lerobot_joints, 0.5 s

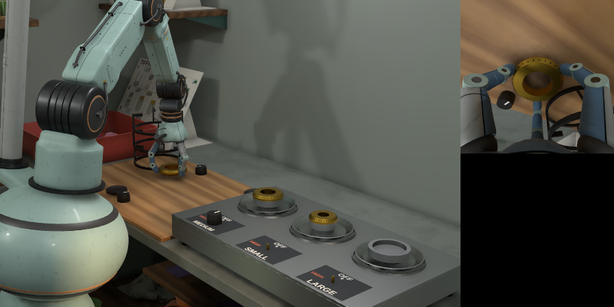R joints -34 46 91 -7 38 -50, 434 317 39, 0 0 -100, 1 100 0, 81, tips 0 -48 147, 42 24 146, -42 24 146. Torso joints 276. Base. Camera -638 -1339 673, 59 75 -29, 79 -61 1
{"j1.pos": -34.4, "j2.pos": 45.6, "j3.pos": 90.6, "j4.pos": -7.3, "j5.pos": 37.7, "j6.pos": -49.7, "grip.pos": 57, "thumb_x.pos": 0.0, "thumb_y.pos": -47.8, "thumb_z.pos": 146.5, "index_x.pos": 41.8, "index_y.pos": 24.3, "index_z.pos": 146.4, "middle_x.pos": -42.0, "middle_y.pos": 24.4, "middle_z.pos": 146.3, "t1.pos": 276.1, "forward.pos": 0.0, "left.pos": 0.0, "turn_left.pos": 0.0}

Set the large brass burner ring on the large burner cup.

{"j1.pos": -26.4, "j2.pos": 33.5, "j3.pos": 103.1, "j4.pos": -5.9, "j5.pos": 36.8, "j6.pos": -58.7, "grip.pos": 46, "thumb_x.pos": 0.0, "thumb_y.pos": -23.9, "thumb_z.pos": 141.7, "index_x.pos": 11.8, "index_y.pos": 6.5, "index_z.pos": 137.5, "middle_x.pos": -11.6, "middle_y.pos": 6.5, "middle_z.pos": 137.4, "t1.pos": 276.3, "forward.pos": 0.0, "left.pos": 0.0, "turn_left.pos": 0.0}
